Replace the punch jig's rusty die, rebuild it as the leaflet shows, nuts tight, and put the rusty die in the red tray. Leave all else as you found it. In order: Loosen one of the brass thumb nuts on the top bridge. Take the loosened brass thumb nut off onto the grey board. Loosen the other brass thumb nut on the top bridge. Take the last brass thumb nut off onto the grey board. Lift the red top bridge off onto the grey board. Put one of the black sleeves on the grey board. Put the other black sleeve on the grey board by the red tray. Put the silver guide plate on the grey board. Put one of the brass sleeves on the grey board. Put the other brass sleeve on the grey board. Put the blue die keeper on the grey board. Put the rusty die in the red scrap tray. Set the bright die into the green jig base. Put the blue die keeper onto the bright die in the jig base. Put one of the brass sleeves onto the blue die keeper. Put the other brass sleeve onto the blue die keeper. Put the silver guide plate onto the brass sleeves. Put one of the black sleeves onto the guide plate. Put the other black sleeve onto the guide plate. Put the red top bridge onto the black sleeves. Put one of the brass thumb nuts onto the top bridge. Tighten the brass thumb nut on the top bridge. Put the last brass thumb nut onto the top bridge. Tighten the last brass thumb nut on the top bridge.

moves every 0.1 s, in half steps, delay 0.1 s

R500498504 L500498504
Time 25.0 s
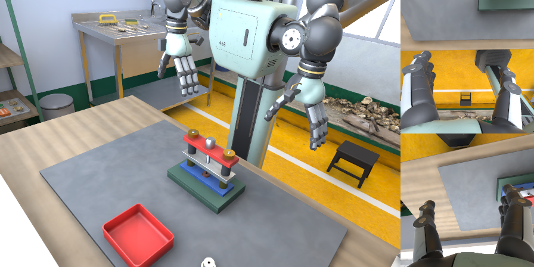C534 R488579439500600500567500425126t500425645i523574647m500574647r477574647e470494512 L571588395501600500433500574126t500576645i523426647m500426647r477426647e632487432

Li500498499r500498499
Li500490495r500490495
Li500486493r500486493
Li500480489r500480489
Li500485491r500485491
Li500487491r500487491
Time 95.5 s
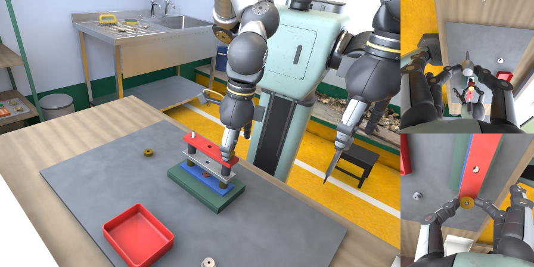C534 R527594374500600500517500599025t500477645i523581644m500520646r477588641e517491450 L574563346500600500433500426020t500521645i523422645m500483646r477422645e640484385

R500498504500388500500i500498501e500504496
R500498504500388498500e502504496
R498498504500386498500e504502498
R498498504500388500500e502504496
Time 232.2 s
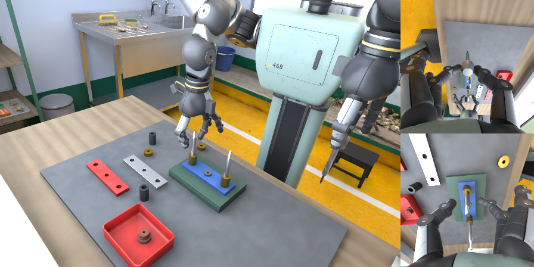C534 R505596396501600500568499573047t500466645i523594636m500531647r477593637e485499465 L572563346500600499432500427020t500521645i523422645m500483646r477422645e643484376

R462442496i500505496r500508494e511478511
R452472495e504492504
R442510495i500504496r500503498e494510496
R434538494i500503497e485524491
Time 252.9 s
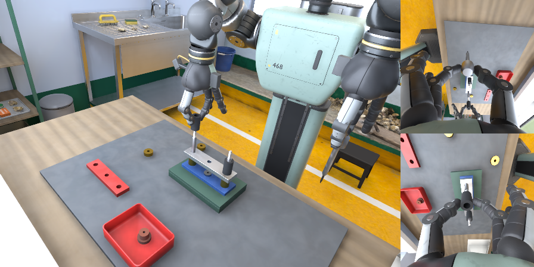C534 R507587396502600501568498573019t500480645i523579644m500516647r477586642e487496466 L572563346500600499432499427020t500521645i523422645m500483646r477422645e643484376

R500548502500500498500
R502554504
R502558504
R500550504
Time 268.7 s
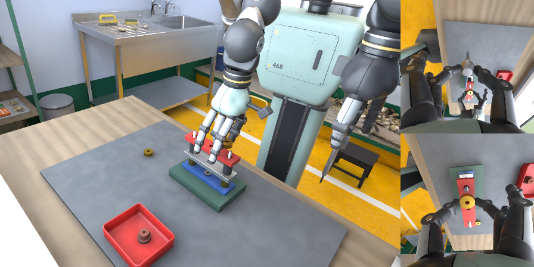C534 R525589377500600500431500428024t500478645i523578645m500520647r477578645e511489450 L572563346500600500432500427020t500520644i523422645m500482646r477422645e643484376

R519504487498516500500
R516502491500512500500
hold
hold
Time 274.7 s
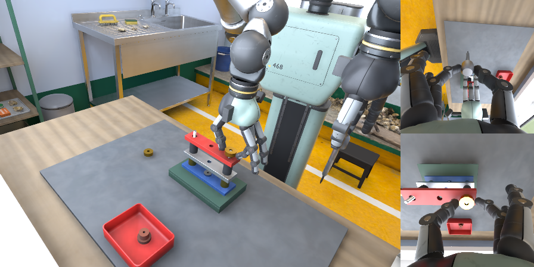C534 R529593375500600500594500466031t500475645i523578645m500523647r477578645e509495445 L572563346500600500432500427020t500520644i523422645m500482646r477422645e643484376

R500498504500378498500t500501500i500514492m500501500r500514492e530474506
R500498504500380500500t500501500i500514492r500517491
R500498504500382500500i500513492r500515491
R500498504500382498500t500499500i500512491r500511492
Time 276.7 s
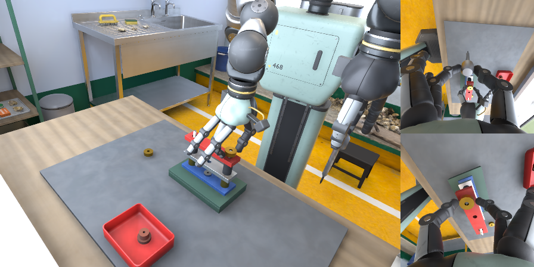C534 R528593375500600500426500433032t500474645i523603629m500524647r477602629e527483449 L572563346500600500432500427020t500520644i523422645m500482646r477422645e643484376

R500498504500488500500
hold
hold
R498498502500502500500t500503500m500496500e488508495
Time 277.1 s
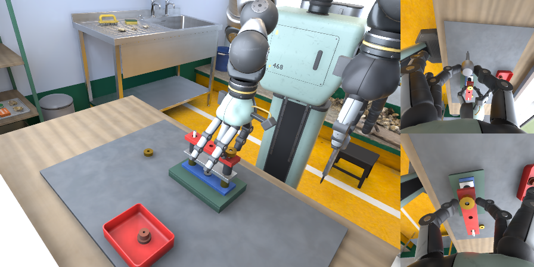C534 R528593375500600500427500432032t500474645i523603629m500524647r477602629e527483449 L572563346500600500432500427020t500520644i523422645m500482646r477422645e643484376

R500498502500504500500t500505500m500494500e484508495
R498498502500506500500e486508495
R498498504500512500500t500499500m500494500e486508495
R500500504500552500500t500503499i500499501m500495498r500499501e466520494
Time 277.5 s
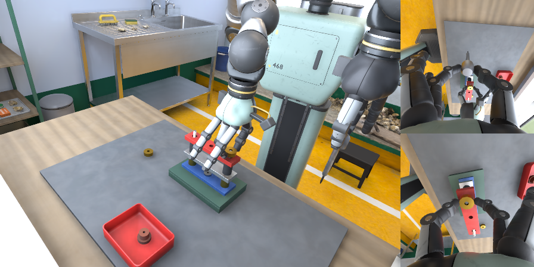C534 R528593375500600500423500436027t500476645i523603629m500520648r477602629e524484448 L572563346500600500432499427020t500520644i523422645m500482646r477422645e643484376

R500500502500596500500t500506498i500495504m500490496r500497503e439536489
R500498504500616500500t500510497i500494505m500487494r500494505e439540487
R498498504500618502500i500494505r500494505
R500498504500620502500t500510497i500494505m500487495r500494505
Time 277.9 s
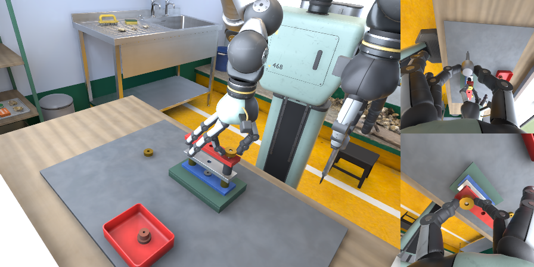C534 R528593375500600500400500509025t500476645i523598633m500519646r477598633e513491447 L572563346500600500432500427020t500520644i523422645m500482646r477422645e643484376

R502496504500620502500i500494505m500488496r500494505
R502496504500618500500i500493505m500487496r500493505
R500498504500618500500i500493504r500493505
R500496504500618500500t500508497i500495503m500486495r500494504
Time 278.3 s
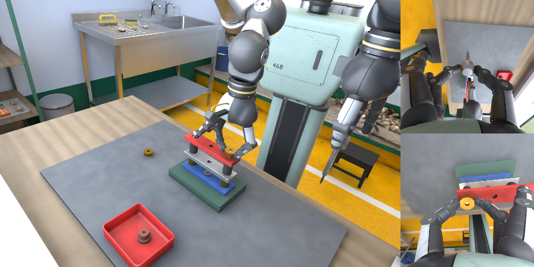C534 R528593375500600500444500583025t500477645i523590639m500520647r477591639e506497445 L572563346500600500432500427020t500520644i523422645m500482646r477422645e643484376

R502496504500618502500i500494503r500494504
R502496502500616502500i500493504e491518490
R502496502500616500500
R502496502500616500500t500508498i500494503r500499500
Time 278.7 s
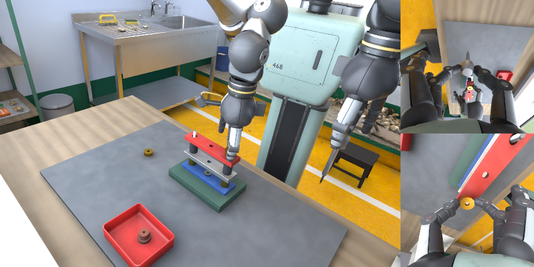C534 R528593375500600500528500596025t500478645i523583643m500520647r477585642e502502444 L572563346500600499432499427020t500520644i523422645m500482646r477422645e643484376

R502498502500618500500e494518492
R502496500500616502500e502506496
R502496500500616502500i500498501r500497501e506500498
R502498500498616500500e502500498
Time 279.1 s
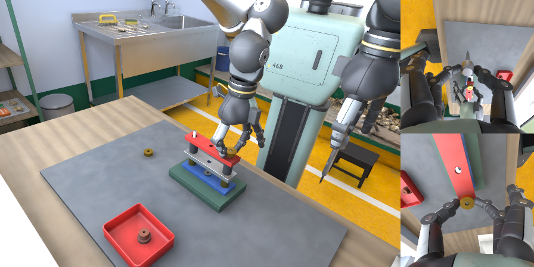C534 R528593375500600501592500540025t500477645i523579645m500520647r477584642e501504443 L572563346500600499432499427020t500520644i523422645m500482646r477422645e643484376

R500496500498616500500r500495502e502500498
R500496500500616500500i500499500r500495502e504500496
R500498500500620500500e506498498
R500498500498620500500e502504496
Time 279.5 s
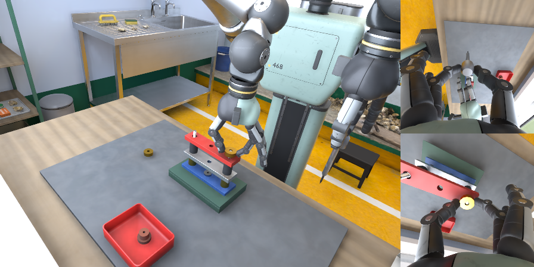C534 R529594375500600500584500445025t500477645i523577645m500520647r477578645e502504443 L572563346500600500432500427020t500520644i523422645m500482646r477422645e643484376

R498496500498620502500e502502498
R498496500500620500500e502504496
R498496500500618500500e502502496
R498496500498620500500e500506496
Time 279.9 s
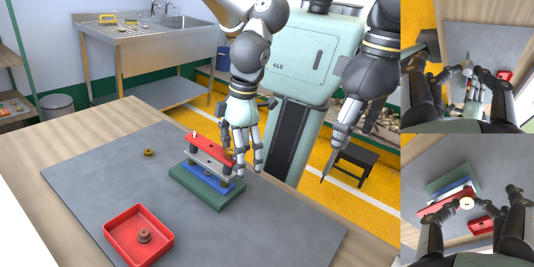C534 R529593375500600500521500402025t500477645i523577645m500519647r477578645e501504443 L572563346500600500432499427020t500520644i523422645m500482646r477422645e643484376

R498498502498616502500e500502498
R498498502500578500500
R498496502500532500500
hold
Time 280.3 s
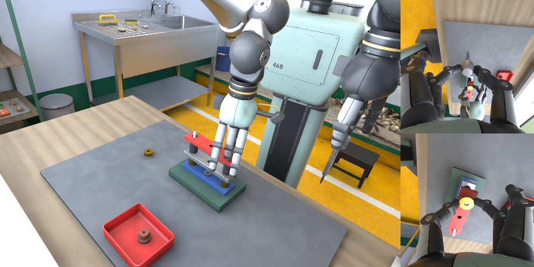C534 R528593375500600500464500407025t500477645i523577645m500519647r477578645e501505442 L572563346500600500432499427020t500520644i523422645m500482646r477422645e643484376

hold
Rt500508497m500489496
R498496504500488500500t500503499m500495499
R498498504500446500500t500499500m500501500e510486503
R500498504500404500500
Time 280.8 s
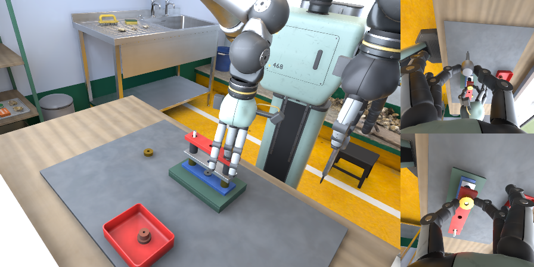C534 R528593375500600500472500404025t500476645i523577645m500519647r477578645e502504443 L572563346500600500432500427020t500520644i523422645m500482646r477422645e643484376

R502498504500384500500t500499500m500501500e520474507
R502498504500382498500t500499500m500501500
R500498504500380498500t500497500m500502500e522474507
R500498504500380498500m500502500
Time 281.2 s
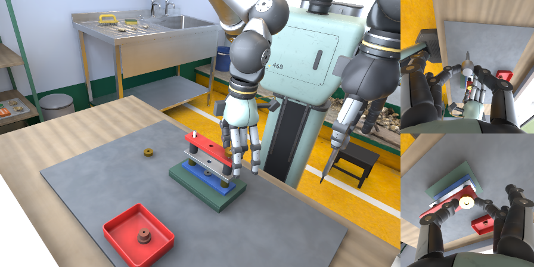C534 R529593375500600500554500416028t500475645i523577645m500521647r477578645e506498445 L572563346500600500432499427020t500520644i523422645m500482646r477422645e643484376

R500498504500382500500t500499500i500507497m500503500r500507497
R500500502498378500500t500501500i500516491r500516491e530474504
R500500504500378498500i500517491r500517491
R500498504500380498500i500515490r500515490
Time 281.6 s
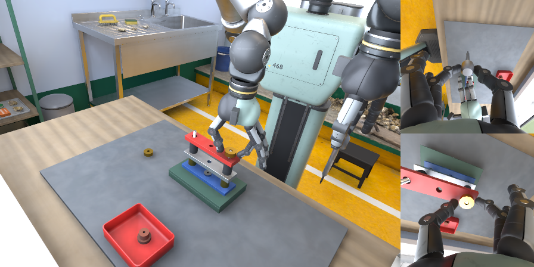C534 R529593375500600500600500500032t500474645i523590639m500524647r477590639e512492446 L572563346500600500432500427020t500520644i523422645m500482646r477422645e643484376

R498498504500380500500i500511492r500511492e532478504
R498498504500380500500i500507494r500507494
R500498504500382498500i500505496r500505496
R500498504500380498500e536482504
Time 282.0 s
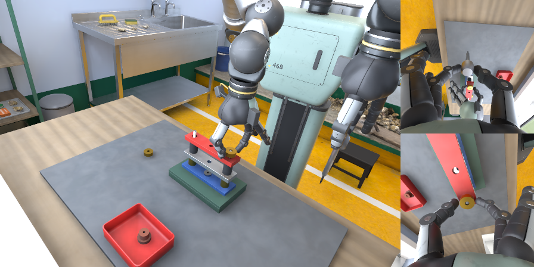C534 R528593375500600501571500571032t500474645i523600631m500524647r477600631e519487447 L572563346500600500432500427020t500520644i523422645m500482646r477422645e643484376

R498498504498384498500
R498498504498386500500e524490501
R498498504500388500500e508500496
R498500502500388498500e502504496
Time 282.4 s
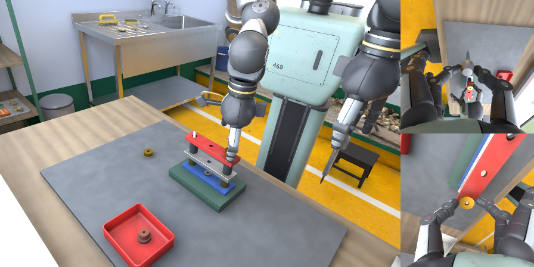C534 R528593375500600500492500600032t500474645i523602630m500524647r477602629e524484448 L572563346500600499432499427020t500520644i523422645m500482646r477422645e643484376

R498500502500386498500e500504496
R500498502500388500500e500502496
R500498502498388500500e498502496
R500498502500384498500e496504496
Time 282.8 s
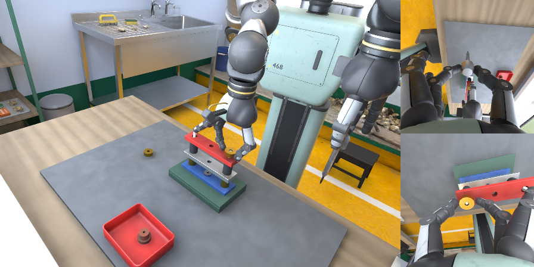C534 R528593375500600500420500560032t500474645i523602630m500524647r477602630e524484448 L572563346500600500432500427020t500520644i523422645m500482646r477422645e643484376

R498498504500386498500e498504496
R500498502500388500500e500504496
R500498502498384500500e504502498
R500498504500384498500
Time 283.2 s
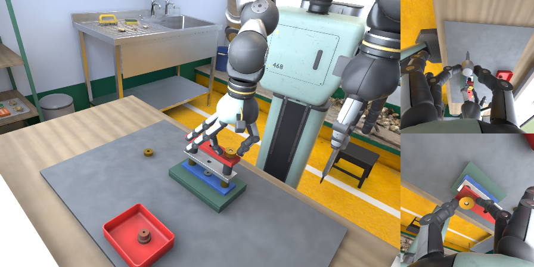C534 R528593375500600500402500479032t500474645i523602630m500524647r477602630e524484448 L572563346500600500432500427020t500520644i523422645m500482646r477422645e643484376

R500498504500408500500
R500498502500452500500
R500498502 Lt500488496m500520491
hold
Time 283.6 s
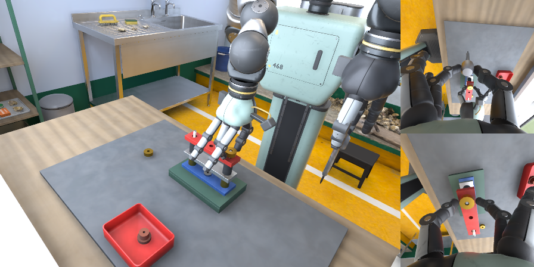C534 R528593375500600500427500432032t500474645i523602630m500524647r477602630e528483448 L572563346500600500432499427020t500520644i523422645m500482646r477422645e643484376

hold
hold
R500498504500502500500t500503500m500497500
R500498504500504500500t500506500m500494500e488506497
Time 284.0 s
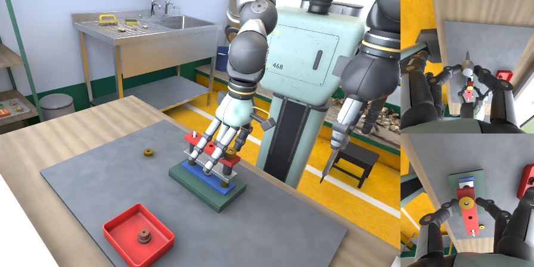C534 R528593375500600500427500432032t500474645i523602630m500524647r477602630e528483448 L572563346500600500432500427020t500521645i523422645m500483646r477422645e643484376

R500498504500506500500e482508497
R498498502498512500500t500506500m500494500e478510495
R498498502498552500500t500503499m500495498e454524493
R500498502500594500500t500506497i500498501m500491496r500498501e429542488
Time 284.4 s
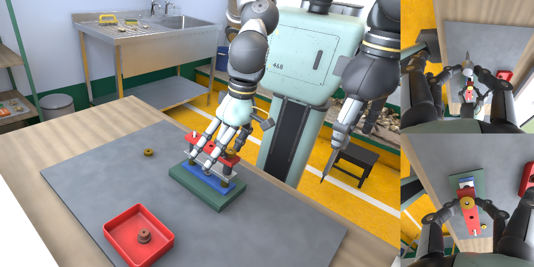C534 R528593375500600500415500447024t500478646i523602630m500520648r477602630e521485448 L572563346500600499432499427020t500521645i523422645m500483646r477422645e643484376

R498500502500614500500t500509496i500495505m500487494r500495505e433546486
R498498504500620502500i500494505m500486495r500494505
R500496504500620502500i500494505m500488496r500494505
R500496502500620502500i500494505r500494505
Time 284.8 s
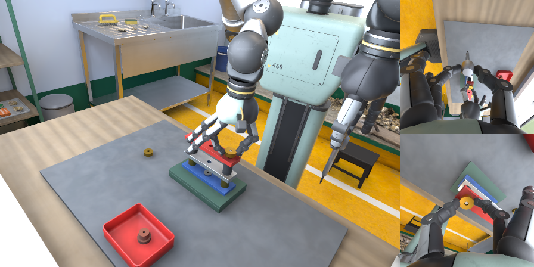C534 R528593375500600500402500519023t500478645i523597634m500518646r477597634e510493446 L572563346500600500432500427020t500521645i523422645m500483646r477422645e643484376

R500496502500620500500i500493505r500493505
R500496502500618500500t500509497i500493505r500493505
R500496502500618500500
R500496502500616502500i500496503r500495503e487522491
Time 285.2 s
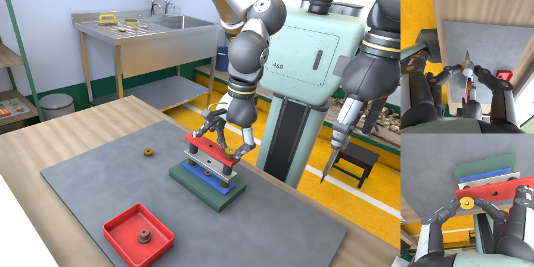C534 R528594375500600500453500588023t500478645i523590639m500519647r477590639e504499444 L572563346500600499432499427020t500521645i523422645m500483646r477422645e643484376

R500496502500618502500
R500496502500620502500e489522491
R500496502498618500500i500501499r500498501
R500496502498612500500m500487495r500497501e498508496
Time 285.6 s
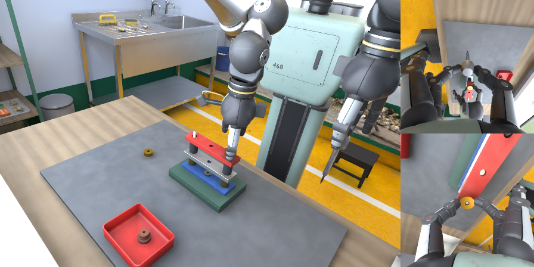C534 R528594375500600500539500592023t500479645i523587641m500519647r477586642e501504443 L572563346500600500432499427020t500521645i523422645m500483646r477422645e643484376

R500496502500612500500e504502496
R500496502500614500500r500497501e506500496
R500496502500612500500m500486495r500496502e506496498
R500496502500612500500r500495502e504500496
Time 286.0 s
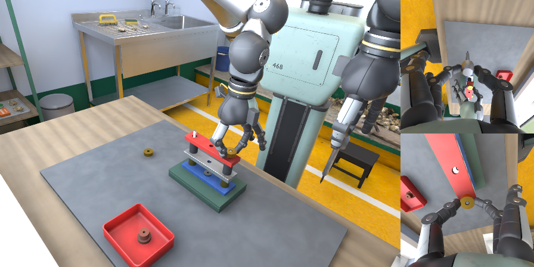C534 R528594375500600500595500532023t500479645i523585643m500520647r477582643e501504443 L572563346500600500432499427020t500521645i523422645m500483646r477422645e643484376

R500496502500616502500e502506494
R500496502500618500500e504500498
R500496502500618500500e504500498
R500496502500620500500e502502498
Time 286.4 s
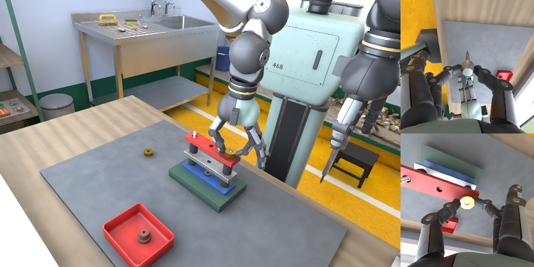C534 R528594375500600500579500439023t500479645i523584643m500519647r477577645e501504443 L572563346500600500432500427020t500521645i523422645m500483646r477422645e643484376

R500496502498618502500e504500498
R500496502498618502500e502502496
R500496502500616500500e502500498
R498496502500614500500e500506496
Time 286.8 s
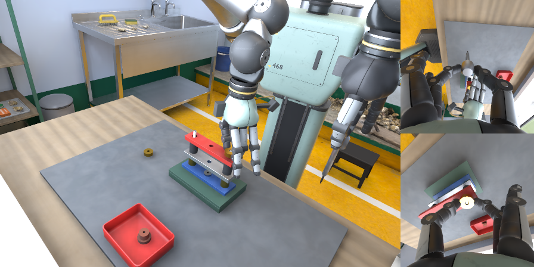C534 R528594375500600500514500401023t500478645i523584643m500519647r477577645e501504443 L572563346500600499432499427020t500521645i523422645m500483646r477422645e643484376

R498496502500588500500
R500496502500542500500
hold
hold
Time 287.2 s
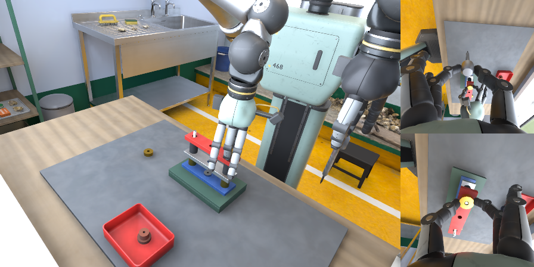C534 R528594375500600500464500407023t500478645i523584643m500518647r477577645e501506442 L572563346500600500432500427020t500521645i523422645m500483646r477422645e643484376

Rt500507498i500503498m500491497
R500496502498488500500t500502499i500501499m500497499
R500496502498446500500t500499500i500501500m500501500
R500496504500404500500e516476505
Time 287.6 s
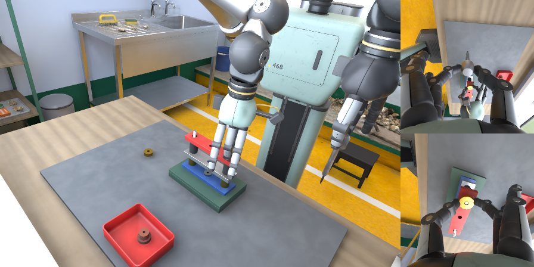C534 R528594375500600500481500402025t500476645i523583644m500519647r477577645e501505443 L572563346500600500432500427020t500521645i523422645m500483646r477422645e643484376

R500498504502386500500i500502499m500501500
R500500504502380500500t500499500m500501500e524472505
R500500504500378498500t500498500i500504498m500504500r500505498
R500498504500380498500
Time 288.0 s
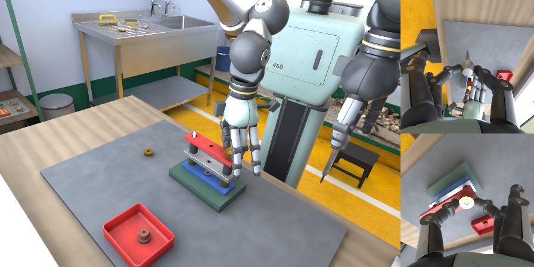C534 R528593375500600500554500416028t500475645i523585643m500521647r477577645e505499444 L572563346500600500432500427020t500521645i523422645m500483646r477422645e643484376

R500498504500382500500i500505497r500508496e526474507
R500498504500380500500t500500499i500510493r500513492
R500498504500382500500t500501500i500508495r500515491
R500500504500382498500i500510492r500515490e530476504
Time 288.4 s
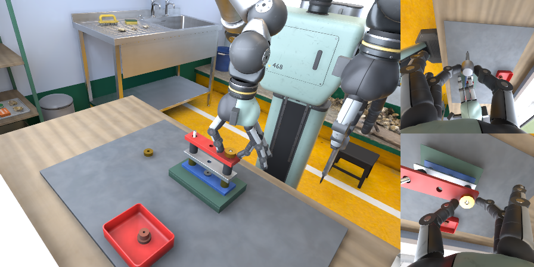C534 R528593375500600500599500489032t500474645i523592638m500524647r477588640e511493446 L572563346500600500432500427020t500521645i523422645m500483646r477422645e643484376

R498500504500380498500i500509493r500510492
R498498504500382500500r500505495
R500498506500380500500i500505496r500504496
R500498504500382498500r500504496e534480504
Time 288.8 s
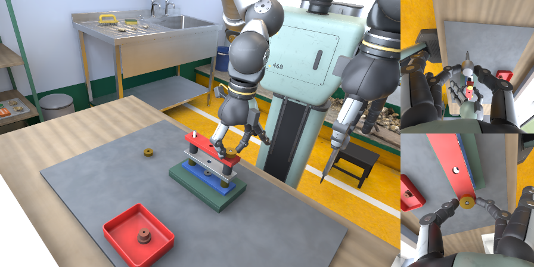C534 R528593375500600500571500571032t500475645i523601631m500524647r477598633e518488447 L572563346500600500432500427020t500521645i523422645m500483646r477422645e643484376

R498498502500382498500r500504496
R498498502498382498500
R498500504498382498500e516494499
R498500504500384500500e506502498
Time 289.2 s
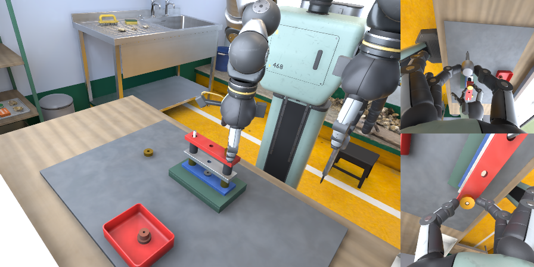C534 R528594375500600500478500598032t500475645i523602629m500524647r477598633e524484448 L572563346500600500432500427020t500521645i523422645m500483646r477422645e643484376

R498498504500388500500e498506496
R500498502500386498500r500504496e496504496
R500498502500386498500e498502496
R500498502500388500500e500504496
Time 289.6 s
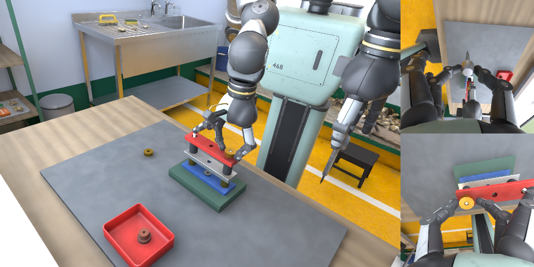C534 R528594375500600500413500549032t500475645i523602629m500524647r477597634e524484448 L572563346500600500432500427020t500521645i523422645m500483646r477422645e643484376

R500498504498384500500e500504498
R500498504500386498500e500502498
R498498502500388498500r500504496e498504496
R500498502500384500500
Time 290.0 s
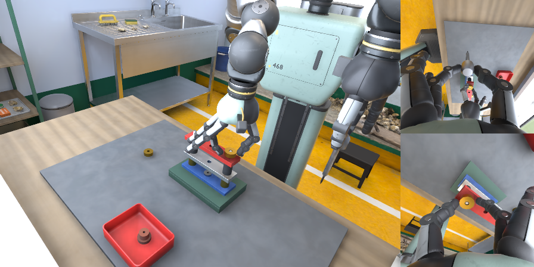C534 R528593375500600500406500466032t500475645i523602629m500524647r477597634e524484448 L572563346500600499432499427020t500521645i523422645m500483646r477422645e643484376

R500500502500412500500
R500498504500458500500
hold
Rr500504497
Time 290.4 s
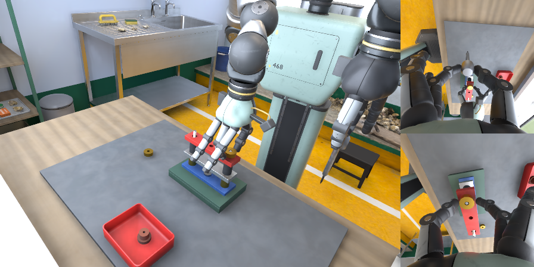C534 R528594375500600500427500432032t500475645i523602629m500524647r477597634e527483448 L572563346500600500432500427020t500521645i523422645m500483646r477422645e643484376

R498498502498500500500
R500498502
Rr500504496
Rt500504500m500496500e490508495
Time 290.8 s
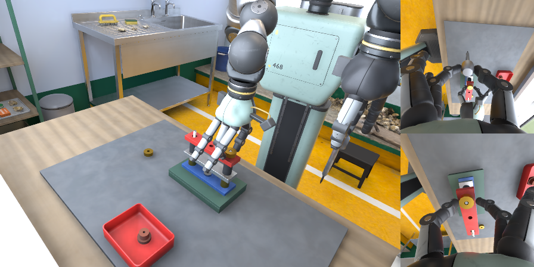C534 R528593375500600500427499432032t500475645i523602629m500524647r477599632e527483448 L572563346500600500432500427020t500521645i523422645m500483646r477422645e643484376

R500498502500504500500t500506500m500494500r500503497
hold
R500498504500504500500t500501500m500494500e486508495
R500498504500530500500t500503499m500497499e472514494
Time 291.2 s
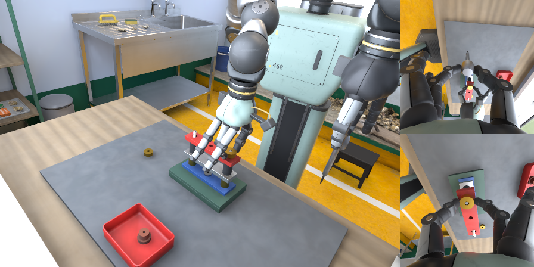C534 R528593375500600500425500434025t500477646i523602629m500520647r477599632e525484448 L572563346500600499432499427020t500521645i523422645m500483646r477422645e643484376

R500500502500576500500t500506498i500499501m500492497r500502498e441532489
R498500502500608500500t500509497i500496504m500487495r500499501
R498498504500616500500t500510497i500492506m500485495r500495504e451536489
R500498504500618502500i500492506m500487495r500494505
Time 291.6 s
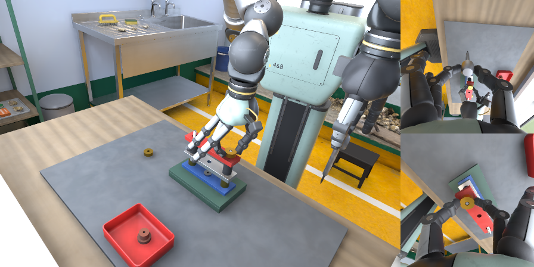C534 R528594375500600500400500498023t500478645i523599633m500519647r477597634e513490447 L572563346500600500432500427020t500521645i523422645m500483646r477422645e643484376

R500498504500618502500i500494505r500494505
R500498504500618500500i500493504r500495504
R500498504500620500500i500493504
R500498504500618502500i500493504
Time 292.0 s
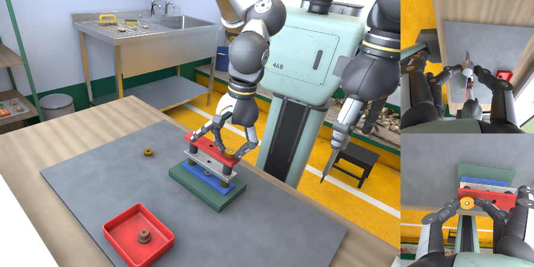C534 R528594375500600500427500568023t500478645i523591638m500519647r477591639e506497445 L572563346500600500432499427020t500521645i523422645m500483646r477422645e643484376

R502498504500620502500i500493504r500499501
R502496504500618500500i500493504e488520493
R502496502500614500500i500493504
R502496502500614502500i500494503
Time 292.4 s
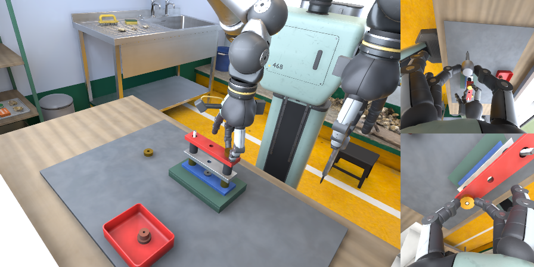C534 R528594375500600500507500600023t500479645i523583643m500519647r477589640e503502444 L572563346500600500432500427020t500521645i523422645m500483646r477422645e643484376

R502496502500612502500e489522491
R502498502498614500500e498508496
R502498502498614500500e500504498
R502496502500612500500e504502496
